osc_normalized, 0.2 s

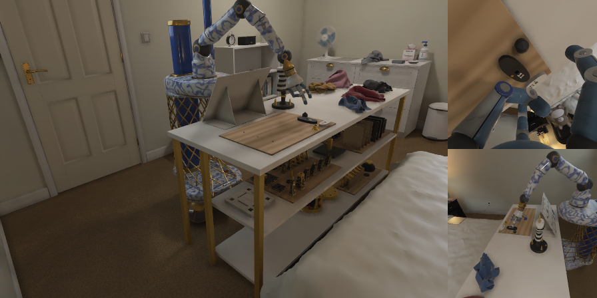R 613 222 863, 35 17 -92, 85 35 39, 100, tips 0 27 99, 63 36 146, -63 37 147. Base. Camera 1458 -1053 1249, -70 59 -40, 66 75 -5

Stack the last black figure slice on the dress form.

[0.130, -0.108, -0.172, -0.005, -0.017, -0.431, -0.39, 0.000, 0.000, 0.000, 0.000, 0.000, 0.000, 0.000, 0.000, 0.000, 0.000, 0.000, 0.000]
